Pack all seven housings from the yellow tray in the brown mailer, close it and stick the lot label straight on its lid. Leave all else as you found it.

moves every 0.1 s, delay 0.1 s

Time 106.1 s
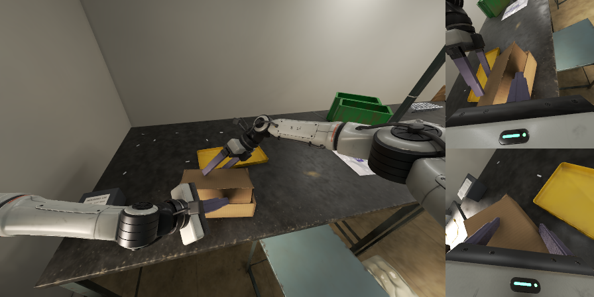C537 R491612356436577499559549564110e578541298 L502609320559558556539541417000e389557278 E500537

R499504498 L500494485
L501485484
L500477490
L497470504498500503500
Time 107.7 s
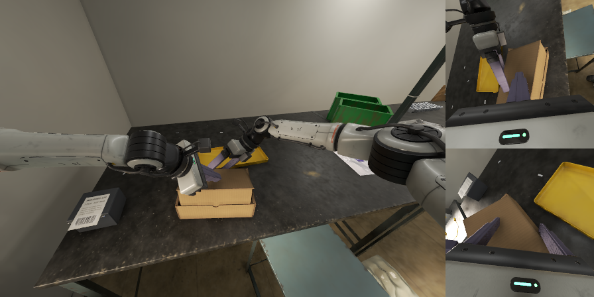C537 R491612356435576499558550565110e578541298 L496596333544577546536532412000e394533283 E500537

R508490502 L499523494
R516477504501499499460 L500524494
R521472504503496498460 L500524496
R520475502505491496460 L500522497
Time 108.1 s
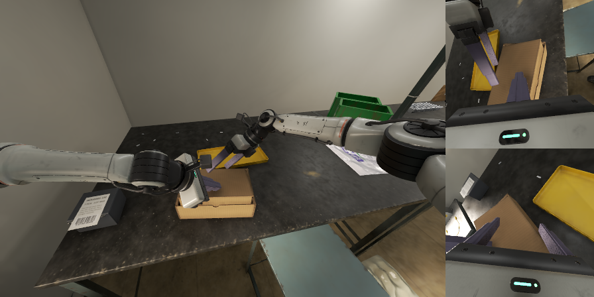C537 R498603357437578498556546569110e581537297 L496607330543577547538532413000e394540284 E500537

R516484499506488495500 L500517498
R511492496507486494460 L499513499
R509496495507485493460 L499508499
R509496495507486493460 L499501499500500500534
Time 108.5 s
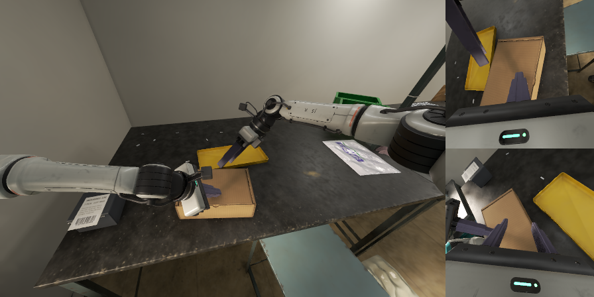C537 R503599355446584495543533584035e581533297 L496611330544576547538532413000e395543284 E500537

R509496495508486493460e499494500 L495487499501500501500e496488497
R509496495508486493474e498489499 L487474497503501501500e488481490
R509496496507486494500e497486498 L471475494507503501500e472488474
R508496495507485494500e498489498 L455485491511504502500e457499459
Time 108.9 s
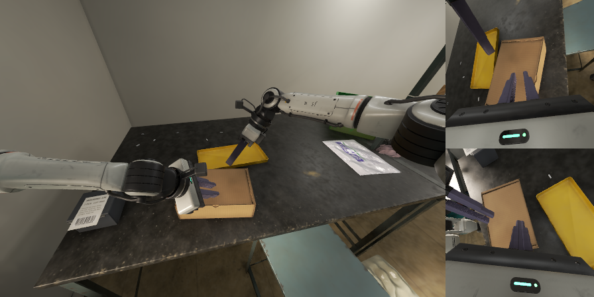C537 R506598354454589495529521593000e580528297 L489604329543574551536538414034e388538279 E500537

R508496495508485493500 L448491489514504502500e454506447
R509495496508486493500 L449493488514505502500e457507439
R510496496507486494500 L449494487514505502500e462507430
R509496496507486494500 L449495486514505502500
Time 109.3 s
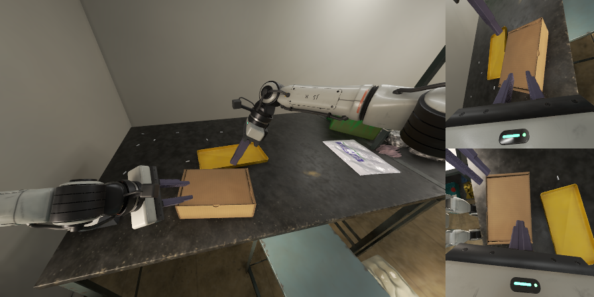C537 R511596352464593496509507599000e581524296 L467600323545564562528556422034e369541252 E500537

R507497496506489494500 L449498486514505502500
R506496498505492496500 L449501485515504503500
R504499499503495498500 L450505484515504502500
L451506483514505502500
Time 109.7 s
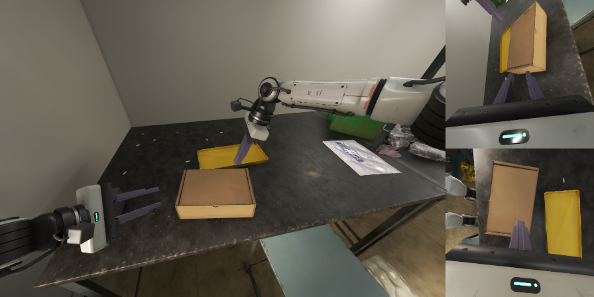C537 R513595351470595499496500600000e582522295 L445600316548550572521573435034e363544216 E500537

L450507483514505502500
L450506483515505503500e508473467
L450505483516505503500e506473483
L450505483516505502500e504482493
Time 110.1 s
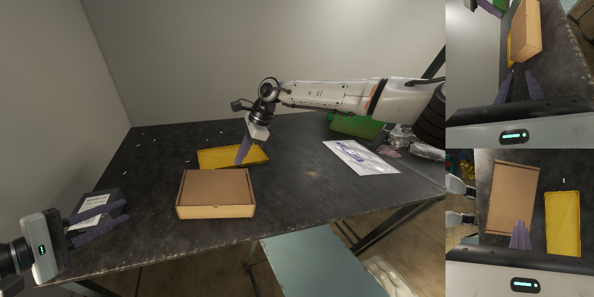C537 R513595351470595499496500600000e582522295 L422603308552536578513587452034e366534199 E500537

L452506482515505502500e501491500
L452507481515505502500e499500503
L453509481515505502500
L456512483513505501500e494510519
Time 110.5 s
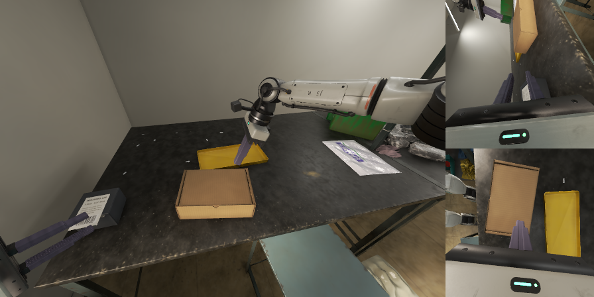C537 R513595351470595499496500600000e582522295 L401606300557520580507596472034e366533201 E500537

L468518490509503501500e493512526
L482523497e494513527
L493515500501500500500
L498505501
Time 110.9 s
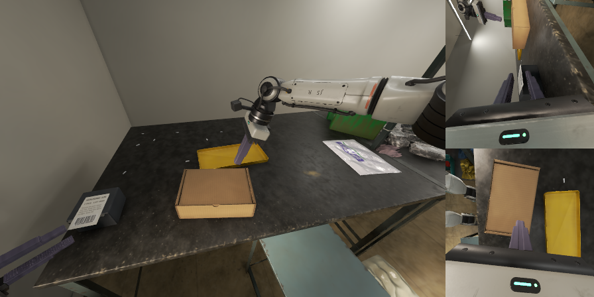C537 R513594351470595499496500600000e582521294 L391614296559514580505598480034e364538210 E500537

hold
hold
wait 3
L501499500
hold
